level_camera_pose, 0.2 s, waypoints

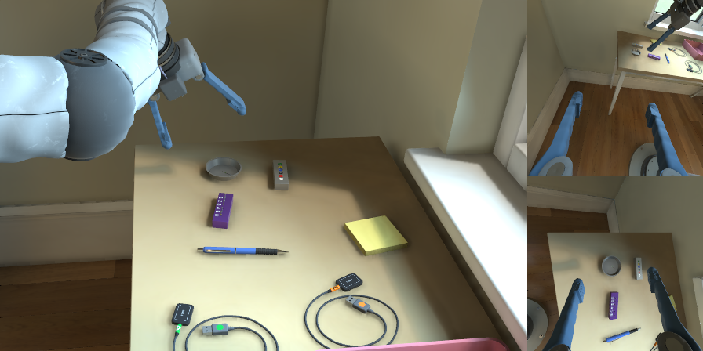R -78 527 955, 36 86 37, 89 -43 14, 124. L -522 506 1074, 82 56 4, 7 -4 -100, 124. Camera 1432, 3 55 83, 100 -5 0
R481632489536586537589457514124 L370626519582556504507496400124

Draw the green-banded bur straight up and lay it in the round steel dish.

done
